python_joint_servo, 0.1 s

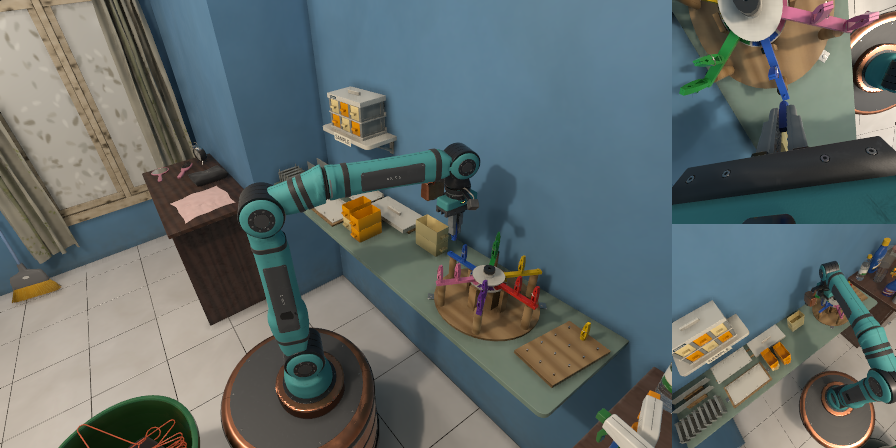R joints -21 -6 97 0 89 -107, 559 187 1049, 0 -1 -100, -80 -61 0, 9. Base. Camera 455 -783 1718, -22 81 -55, 98 19 -11
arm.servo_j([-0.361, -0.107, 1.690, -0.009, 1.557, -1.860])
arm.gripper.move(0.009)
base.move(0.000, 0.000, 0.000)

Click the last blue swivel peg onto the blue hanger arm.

arm.servo_j([-0.372, -0.110, 1.761, -0.001, 1.490, -1.848])
arm.gripper.move(0.000)
